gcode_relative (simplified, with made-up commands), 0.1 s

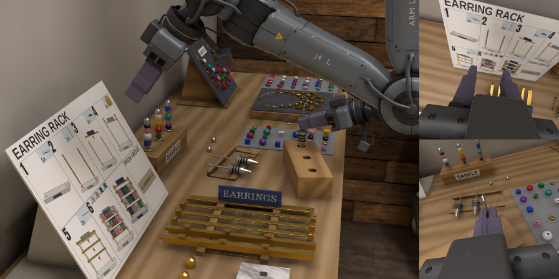R 246 -244 119, 94 0 -34, 0 -100 0, 3. L 431 301 340, 57 8 -82, 14 -99 0, 40. Base. Camera -35 1244 655, 31 -88 -36, -94 -34 1

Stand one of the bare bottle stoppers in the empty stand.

T1 G91 G1 X0.1 Y0.4 Z-4.9 A0.0 B0.0 C0.0 S0.0
